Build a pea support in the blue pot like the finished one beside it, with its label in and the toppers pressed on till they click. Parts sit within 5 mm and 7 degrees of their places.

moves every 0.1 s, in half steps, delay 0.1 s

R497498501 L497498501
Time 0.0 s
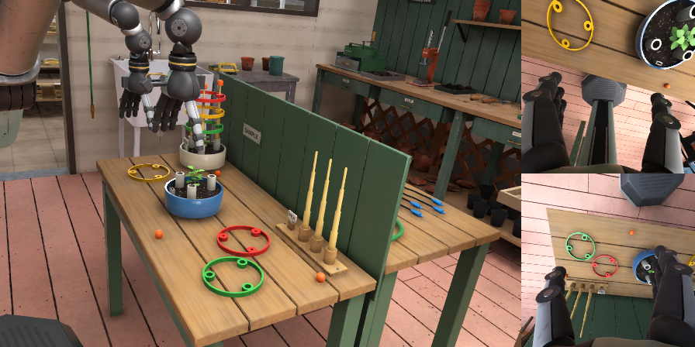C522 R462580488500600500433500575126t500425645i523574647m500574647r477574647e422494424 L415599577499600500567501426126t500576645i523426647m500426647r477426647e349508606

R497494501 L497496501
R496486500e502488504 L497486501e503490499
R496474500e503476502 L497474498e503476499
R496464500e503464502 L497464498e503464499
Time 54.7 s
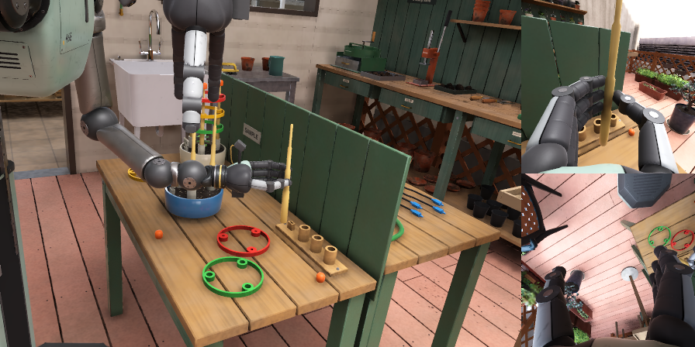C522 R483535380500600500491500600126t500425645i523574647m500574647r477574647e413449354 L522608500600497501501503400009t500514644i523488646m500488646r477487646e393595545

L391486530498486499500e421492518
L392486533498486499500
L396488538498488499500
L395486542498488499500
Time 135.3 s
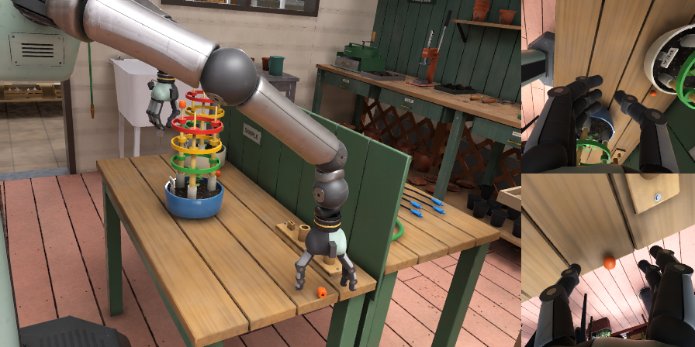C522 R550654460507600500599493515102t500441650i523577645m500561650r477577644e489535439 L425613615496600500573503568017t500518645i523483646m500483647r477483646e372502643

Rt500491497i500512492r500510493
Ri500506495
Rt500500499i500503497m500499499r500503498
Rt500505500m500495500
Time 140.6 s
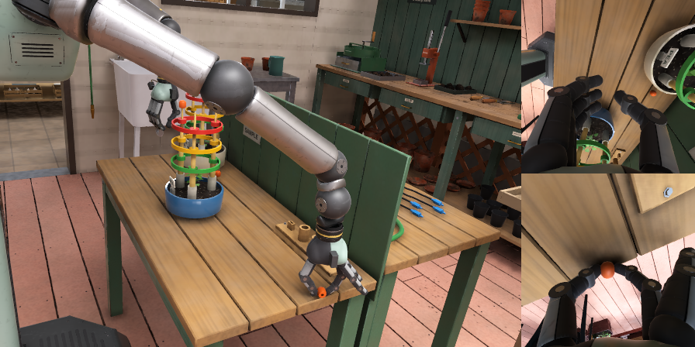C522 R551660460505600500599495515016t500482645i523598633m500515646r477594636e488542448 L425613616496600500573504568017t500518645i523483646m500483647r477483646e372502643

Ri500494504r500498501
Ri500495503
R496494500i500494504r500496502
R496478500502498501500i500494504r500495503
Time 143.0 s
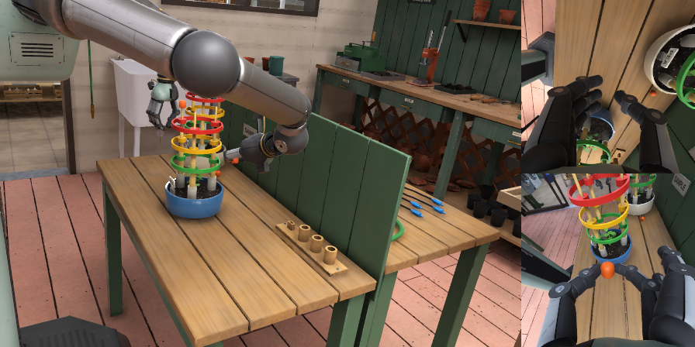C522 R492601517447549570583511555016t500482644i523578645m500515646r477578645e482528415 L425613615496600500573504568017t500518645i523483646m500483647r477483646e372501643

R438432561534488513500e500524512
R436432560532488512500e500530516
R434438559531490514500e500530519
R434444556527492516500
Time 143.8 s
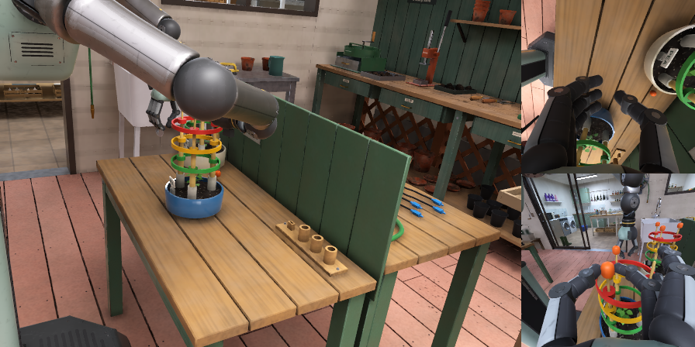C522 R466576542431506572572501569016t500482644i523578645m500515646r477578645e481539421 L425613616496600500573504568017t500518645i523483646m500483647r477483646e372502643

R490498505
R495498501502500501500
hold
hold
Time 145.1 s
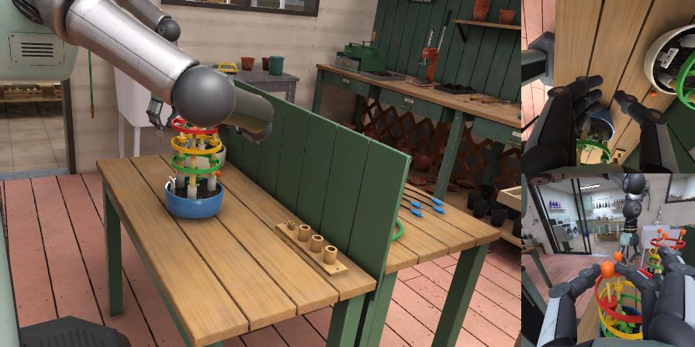C522 R463576544430501572572500570016t500482644i523578645m500515646r477578645e481542422 L425613616496600500573504568017t500518645i523483646m500483647r477483646e372501643

R499508497499500502500
R498510496
R497510498
R498510499
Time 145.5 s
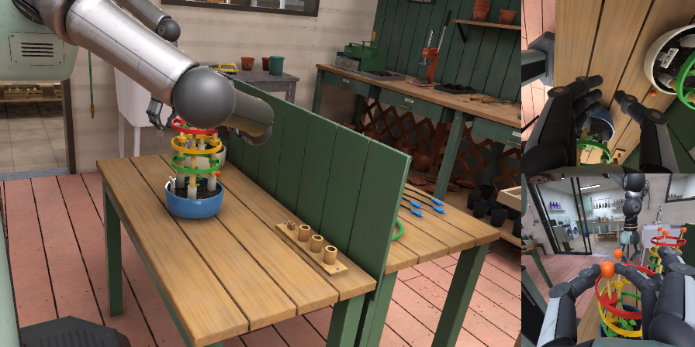C522 R463578543430501572572501570016t500482644i523578645m500515646r477578645e481542423 L425613616496600500573504568017t500518645i523483646m500483647r477483646e372501643

R498510499
R498512499
R498510499
R498510499
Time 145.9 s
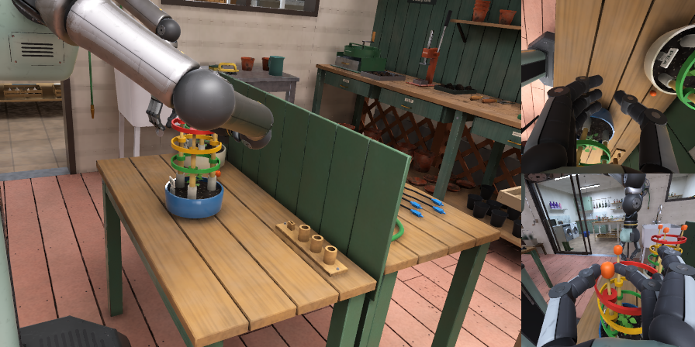C522 R463581543430501572572501570016t500482644i523578645m500515646r477578645e480543424 L425613616496600500573504568017t500518645i523483646m500483647r477483646e372501643

R498508499
hold
Rt500510497m500485494
R498498499t500511496m500483493
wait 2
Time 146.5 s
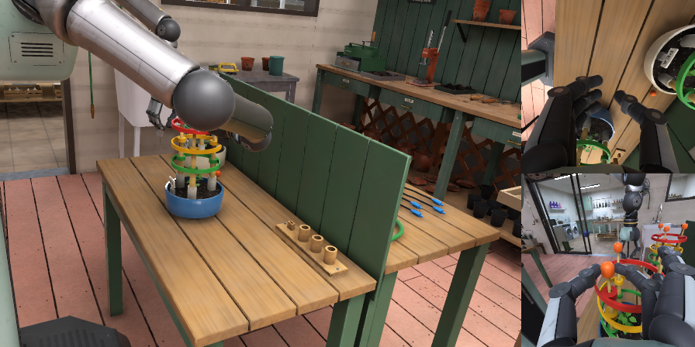C522 R463582543430501572572501570016t500482645i523578645m500515646r477578645e481544424 L425613616496600500573503568017t500518645i523483646m500483647r477483646e372501643

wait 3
Rt500506498m500491497
Rt500501500m500499500
Rt500499500m500501500
Rt500499500
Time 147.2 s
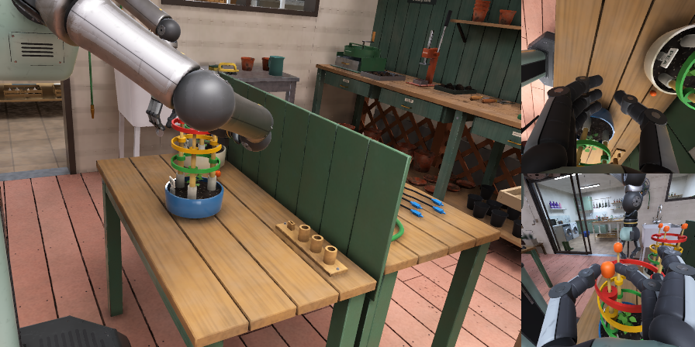C522 R464582543430501572572501570018t500481645i523578645m500517647r477578645e481544424 L425613616496600500573504568017t500518645i523483646m500483647r477483646e372501643

Rt500499500m500500499
Rt500499500m500500499
Rt500495500i500502499m500505500r500502499
Rt500491500i500512494m500509500r500513493
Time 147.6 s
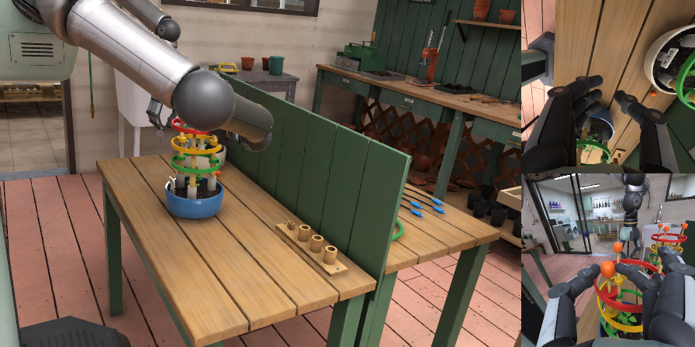C522 R464582543430501572572501570021t500479645i523578645m500518646r477578645e481544424 L425613616496600500573504568017t500518645i523483646m500483647r477483646e372501643

Rt500493500i500517491m500507500r500516491
Rt500497500i500514492m500504500r500515491
Ri500513491r500512491
Ri500509493r500509492
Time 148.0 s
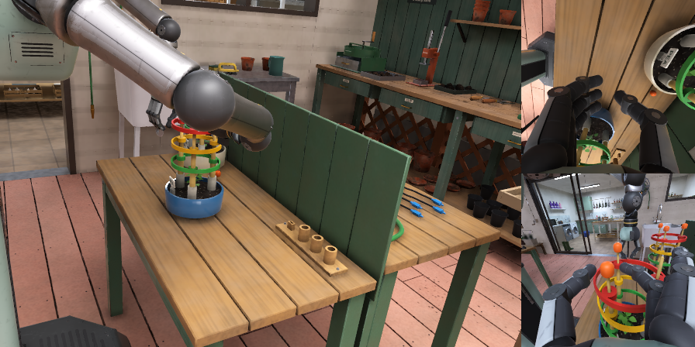C522 R464582543430501572572501570035t500473645i523594637m500525646r477594636e480544424 L425613616496600500573504568017t500518645i523483646m500483647r477483646e372501643

R503494490i500507494r500507494
R515488479
R527480470
R534474462i500503497
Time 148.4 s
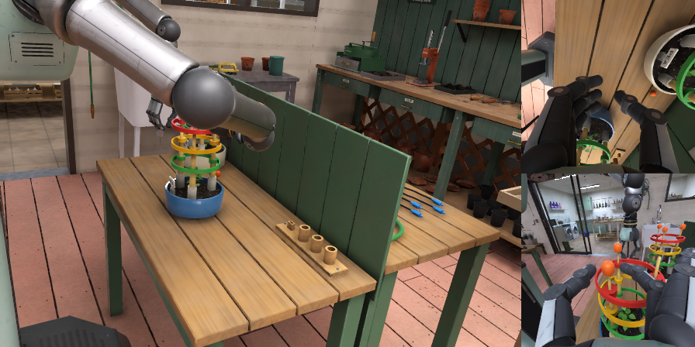C522 R466581541430501572572501570035t500473645i523600631m500525646r477602629e480543423 L425613616496600500573504568017t500518645i523483646m500483647r477483646e372501643

R539470458
R539466458
R534468462
R526474472
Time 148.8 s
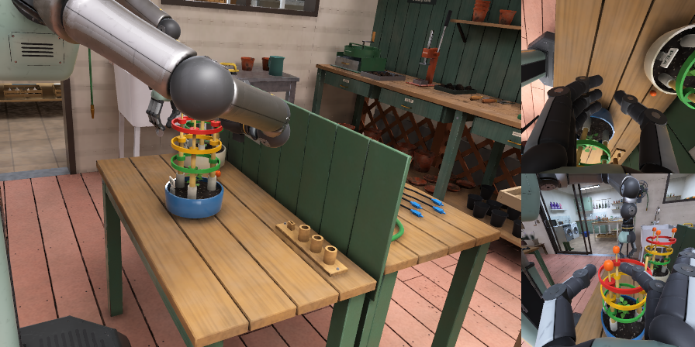C522 R475574532430501572572501570035t500473645i523600631m500525646r477602629e480537418 L425613616496600500573504568017t500518645i523483646m500483647r477483646e372501643

R516484481
hold
R499496497
hold
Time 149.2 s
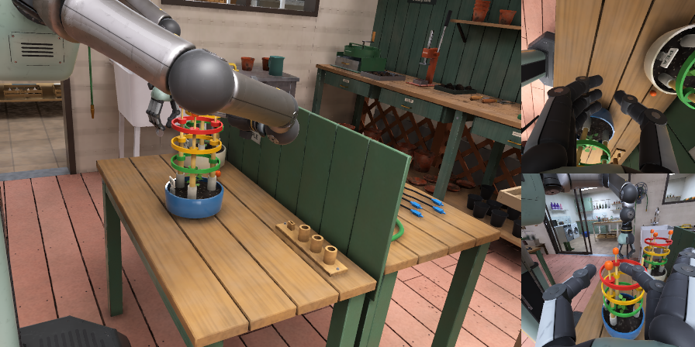C522 R478571529430501572572501570035t500473645i523600631m500525646r477602629e480535416 L425613616496600500573504568017t500518645i523483646m500483647r477483646e372501643

hold
Rt500497501i500502498m500503501r500499501
Rt500486504i500496503m500514504r500492506
Rt500472504i500485510m500531504r500482512
Rt500461501i500482512m500537501r500476515
Rt500465497i500486507m500534496r500479511
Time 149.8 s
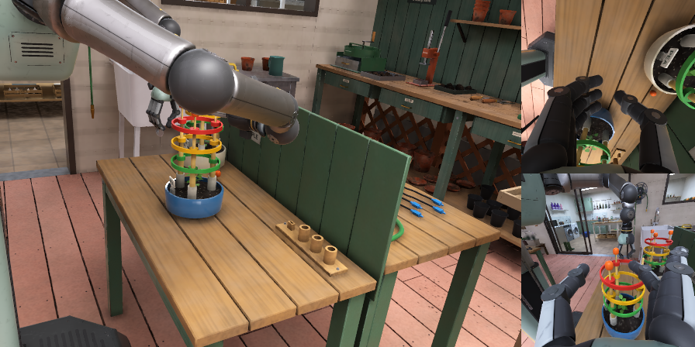C522 R478571529430501572572501570073t500456649i523588640m500546651r477591638e480534416 L425613616496600500573504568017t500518645i523483646m500483647r477483646e372501643

Rt500476495i500494502
Rt500486496i500500499m500511497r500494503
hold
hold
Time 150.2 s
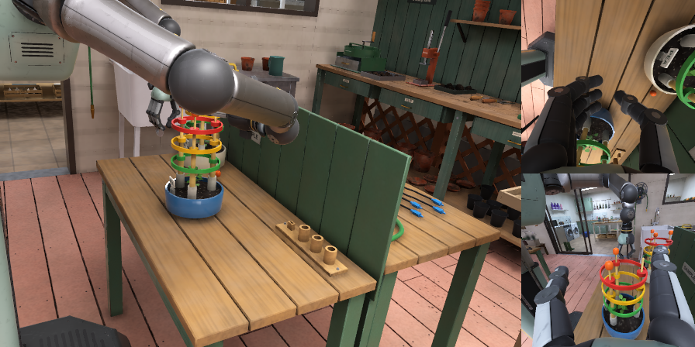C522 R478571529430501572572501570126t500427646i523574648m500573647r477574646e480534416 L425613616496600500573503568017t500518645i523483646m500483647r477483646e372501643

R489492510494496487500t500502499i500497498m500496500r500495500
R479484520486492473500t500507500i500493498m500492500r500492500
R472484527475488460500t500510500i500490498m500490500r500490500
R467492532469486451500t500511500i500493498m500490500r500490500
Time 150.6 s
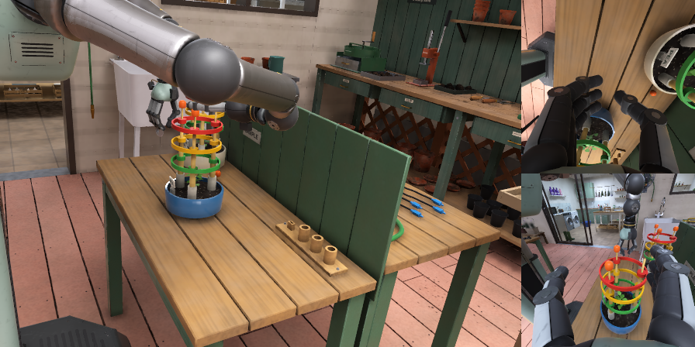C522 R475570531428515568569497573120t500430645i523567648m500568647r477567647e482531417 L426613615496600500573503568017t500518645i523483646m500483647r477483646e372501643

R466494533467484445500t500509499i500493499m500490499r500490499e533432550
R466496533466484444500t500507500i500491500m500489500r500490500e535430563
R470498531465484446500t500506500i500490500m500489500r500489500
R472496527465482446500t500506500i500489500m500489500r500489500
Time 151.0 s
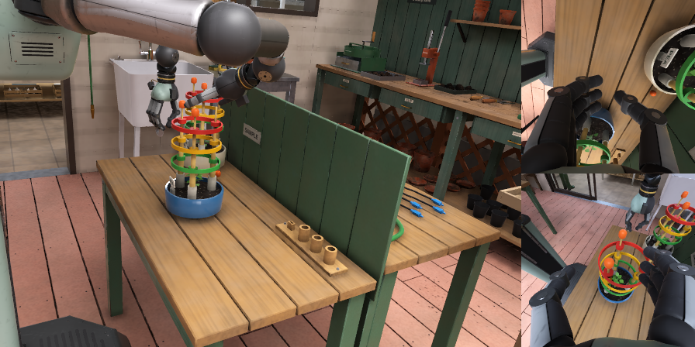C522 R469570538436557551557491582097t500440645i523557647m500555647r477555647e489517426 L425613616496600500573504568017t500518645i523483646m500483647r477483646e373501643

R474494524465482446500t500507500i500489500m500489500r500489500
R473494521465484446500t500508499i500489500m500489500r500490500
R475494518466484444500t500508499i500490500m500495500r500495500e504416621
R479496515467486445500t500509500i500495500m500496500r500496500e488396621
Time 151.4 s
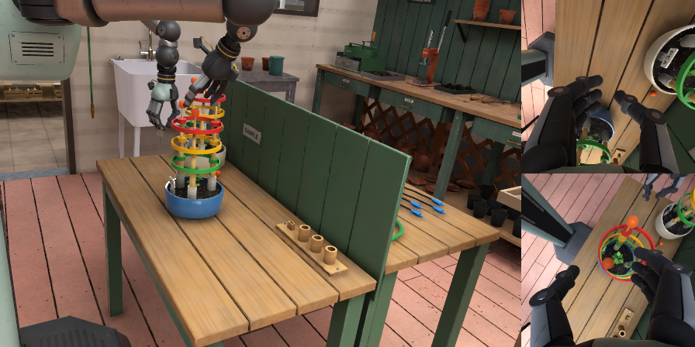C522 R465570543460588525542493590076t500448645i523544647m500542647r477542647e494502447 L425613616495600500573504568017t500518645i523483646m500483647r477483646e373501643

R482498510472488450500t500510500i500497500e470386615
R485502505476490458500t500499500e460400602
R490504501483492466500t500503500i500495500m500496500r500496500e460426581
R495504497488494477500t500500499i500499500m500499500r500499500e470460557
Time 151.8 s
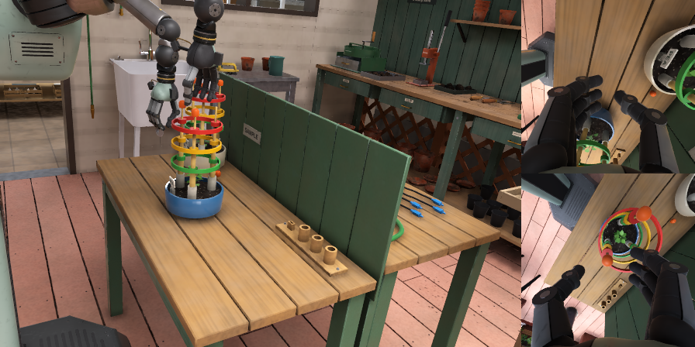C522 R462571545492600504533499595068t500454645i523540647m500539647r477540647e488480471 L425613616496600500573504568017t500518645i523483646m500483647r477483646e372501643

R498502496495496490500t500505500
Rt500501500
R499500497500500500500t500505500i500498500m500498500r500498500
Rt500501500i500501500m500501500r500501500
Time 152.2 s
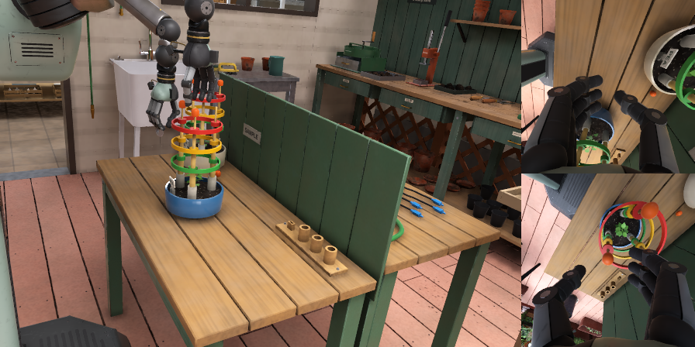C522 R462571545500600500530500595064t500456645i523539647m500538647r477538647e485475478 L425613616496600500573504568017t500518645i523483646m500483647r477483646e372502643

R497502498t500502500i500499500m500500499r500499500
R498516496i500501500m500501500r500501500
R500534496m500501500
R502546497t500501500
